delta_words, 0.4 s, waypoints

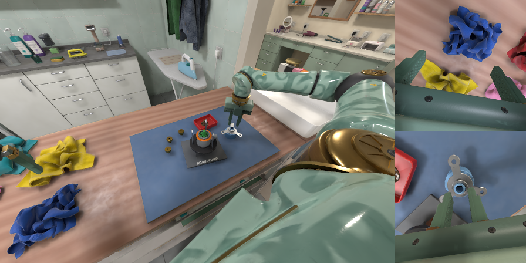R 173 420 465, 0 100 0, 97 0 -23, 26. L -462 311 129, 0 100 0, -77 0 -64, 110. Base. Head -40 46. Camera 518, 0 72 70, 100 0 0

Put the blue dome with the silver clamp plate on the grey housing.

R left 1 down 28 tipaway 0 L right 0 B500500500
